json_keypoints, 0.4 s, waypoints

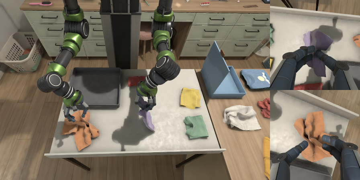R 496 -221 127, 38 0 -93, 39 -91 16, 32, tips 0 -25 145, 12 24 146, -12 24 146. L 490 117 210, 24 0 -97, -1 -100 0, 1, tips 0 9 146, 12 -7 147, -12 -10 147. Base. Camera 828 35 868, -55 5 -83, 4 100 3
{"right": {"points": [450.8, -220.6, 238.2, 485.8, -197.3, 122.8, 505.9, -244.6, 131.1], "thumb": [0.0, -25.1, 145.3], "index": [11.5, 24.2, 146.2], "middle": [-11.5, 23.9, 146.3]}, "left": {"points": [461.4, 117.6, 326.2, 490.4, 106.6, 209.8, 490.6, 127.4, 209.7], "thumb": [0.0, 9.4, 145.8], "index": [11.5, -7.4, 146.5], "middle": [-11.5, -9.6, 146.6]}, "base": [0.0, 0.0, 0.000]}

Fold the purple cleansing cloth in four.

{"right": {"points": [450.7, -220.5, 238.2, 485.6, -197.1, 122.8, 505.9, -244.6, 131.2], "thumb": [0.0, -24.9, 144.8], "index": [11.5, 24.7, 146.1], "middle": [-11.5, 24.1, 146.3]}, "left": {"points": [462.4, 169.3, 354.7, 501.4, 159.2, 241.2, 501.5, 179.2, 241.2], "thumb": [0.0, -7.2, 137.9], "index": [11.5, 4.6, 140.9], "middle": [-11.5, 2.3, 141.8]}, "base": [0.0, -0.2, 0.000]}
